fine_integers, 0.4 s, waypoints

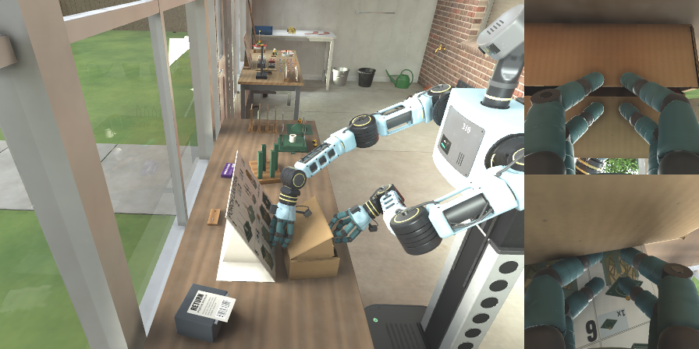R 614 32 89, 19 40 -89, -23 90 36, 16, tips 19 -16 131, 19 16 131, -19 16 131, -19 -16 131. L 423 -6 98, 76 11 -64, -14 99 0, 16, tips 19 16 131, 19 -16 131, -19 -17 132, -19 17 131. Base. Camera 657 891 864, 2 -86 -51, -100 -3 2
61437,3171,8875,-2778,28351,5777,1594,1897,-1625,13080,1857,1590,13112,-1857,1556,13089,-1857,-1613,13094,42254,-648,9791,-1586,22638,715,1592,1854,1643,13134,1857,-1569,13118,-1857,-1673,13162,-1857,1661,13142,0,0,0

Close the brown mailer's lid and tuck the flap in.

61326,3178,8825,-2725,28364,5789,1428,1907,-1535,13071,1857,1538,13062,-1857,1588,13098,-1857,-1594,13096,42028,-727,9061,-1581,22679,691,1591,1848,1581,13156,1857,-1557,13122,-1857,-1710,13215,-1857,1820,13194,9,-14,1
